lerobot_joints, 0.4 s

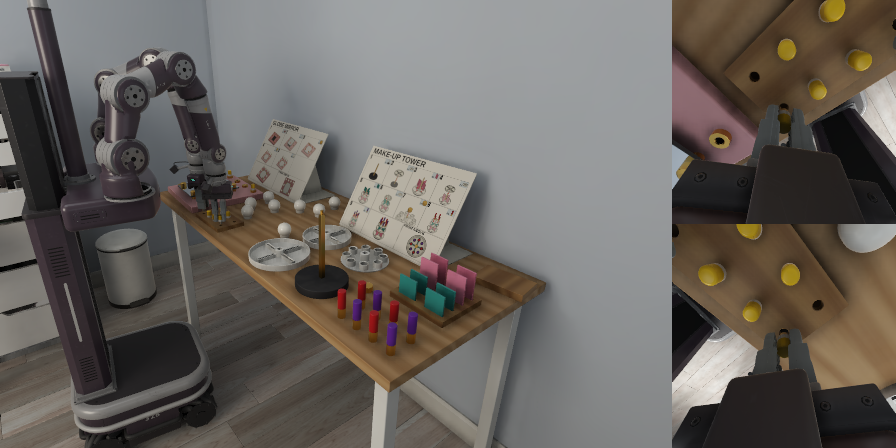R joints -21 13 44 110 -2 13 -44, 327 -88 44, 0 -1 -100, 92 -39 0, 14. L joints -30 14 41 113 1 12 -12, 304 48 48, 0 0 -100, -66 -75 0, 14. Torso joints 628. Base. Camera -4 -1439 600, 46 79 -40, 87 -50 1
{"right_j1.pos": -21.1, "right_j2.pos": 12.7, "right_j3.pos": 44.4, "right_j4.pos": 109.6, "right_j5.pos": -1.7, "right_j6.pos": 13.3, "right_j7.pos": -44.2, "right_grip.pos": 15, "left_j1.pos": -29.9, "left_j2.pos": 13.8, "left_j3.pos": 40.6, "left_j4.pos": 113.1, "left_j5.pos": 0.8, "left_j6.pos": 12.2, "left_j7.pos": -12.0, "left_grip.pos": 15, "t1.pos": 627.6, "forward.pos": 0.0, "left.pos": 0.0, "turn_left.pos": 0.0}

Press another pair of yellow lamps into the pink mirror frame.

{"right_j1.pos": -23.0, "right_j2.pos": 5.0, "right_j3.pos": 36.9, "right_j4.pos": 112.0, "right_j5.pos": -0.1, "right_j6.pos": 26.3, "right_j7.pos": -43.2, "right_grip.pos": 0, "left_j1.pos": -23.5, "left_j2.pos": 4.5, "left_j3.pos": 32.4, "left_j4.pos": 116.3, "left_j5.pos": 0.8, "left_j6.pos": 26.9, "left_j7.pos": -14.5, "left_grip.pos": 0, "t1.pos": 627.5, "forward.pos": -0.1, "left.pos": 0.1, "turn_left.pos": 0.0}
